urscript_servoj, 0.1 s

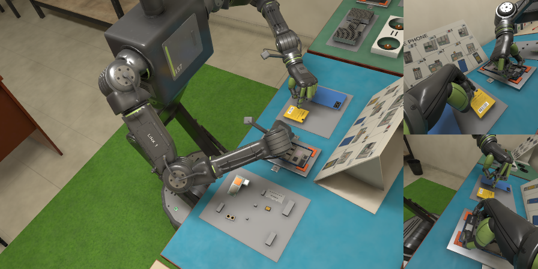R joints 40 17 -50 86 81 -85 -32, 368 15 22, -40 1 -91, 1 100 0, 27, tips 16 18 107, 16 76 108, 6 44 64, -10 41 58, -22 41 52. L joints 4 64 -32 124 47 -23 29, 405 168 64, 18 -45 -87, -85 37 -37, 0, tips 21 -44 80, 17 -48 125, 6 -44 74, -10 -40 66, -22 -39 59. Torso joints 465. Base. Camera 750 -620 1010, -47 43 -77, 81 56 -18
servoj([0.7050, 0.2883, -0.8752, 1.5010, 1.4105, -1.4910, -0.5575]) # right
rq_move(182) # right
set_thumb([0.016, 0.018, 0.107]) # right
set_index([0.016, 0.076, 0.108]) # right
set_middle([0.006, 0.044, 0.064]) # right
set_ring([-0.010, 0.041, 0.058]) # right
set_little([-0.022, 0.041, 0.052]) # right
servoj([0.0761, 1.1137, -0.5628, 2.1687, 0.8117, -0.4003, 0.4983]) # left
rq_move(255) # left
set_thumb([0.021, -0.044, 0.080]) # left
set_index([0.017, -0.048, 0.125]) # left
set_middle([0.006, -0.044, 0.074]) # left
set_ring([-0.010, -0.040, 0.066]) # left
set_little([-0.022, -0.039, 0.059]) # left
set_torso([0.465])
set_base([0.000, 0.000, 0.0000])

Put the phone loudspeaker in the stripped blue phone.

servoj([0.6994, 0.2880, -0.8775, 1.4943, 1.4062, -1.4842, -0.5653]) # right
rq_move(223) # right
set_thumb([0.016, 0.022, 0.106]) # right
set_index([0.017, 0.071, 0.107]) # right
set_ring([-0.010, 0.042, 0.057]) # right
set_little([-0.021, 0.041, 0.053]) # right
set_index([0.017, -0.049, 0.125]) # left
set_middle([0.006, -0.043, 0.074]) # left
set_little([-0.022, -0.038, 0.060]) # left
